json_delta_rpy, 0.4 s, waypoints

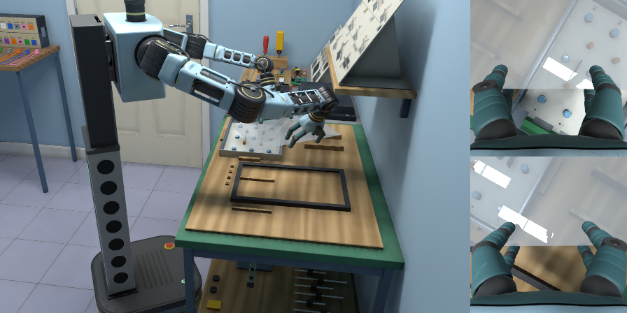R 582 -226 88, -1 50 -87, 100 1 0, 94, tips 19 -55 131, 19 55 131, -19 56 131, -19 -56 131. L 565 -23 87, 1 -50 -87, -100 -1 0, 112, tips 19 66 131, 19 -66 131, -19 -66 131, -19 67 131. Base. Camera -189 -1460 777, 33 82 -47, 93 -37 2

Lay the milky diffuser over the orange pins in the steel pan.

{"right": {"position": {"x": 0.4, "y": 1.8, "z": -0.1}, "rotation": {"roll": 0.1, "pitch": 0.1, "yaw": 0.0}, "thumb": {"thumb_x": 0.0, "thumb_y": -0.4, "thumb_z": 0.7}, "index": {"index_x": 0.0, "index_y": 0.0, "index_z": 0.5}, "middle": {"middle_x": 0.0, "middle_y": 0.0, "middle_z": 0.4}, "ring": {"ring_x": 0.0, "ring_y": 0.3, "ring_z": 0.2}}, "left": {"position": {"x": 0.2, "y": -1.5, "z": 0.0}, "rotation": {"roll": -0.2, "pitch": 0.0, "yaw": -0.1}, "thumb": {"thumb_x": 0.0, "thumb_y": -0.2, "thumb_z": 0.5}, "index": {"index_x": 0.0, "index_y": -0.3, "index_z": -0.1}, "middle": {"middle_x": 0.0, "middle_y": 1.3, "middle_z": 0.6}, "ring": {"ring_x": 0.0, "ring_y": -1.3, "ring_z": 0.5}}, "base": {"forward": -0.7, "left": 4.1, "turn_left": 2.8}}
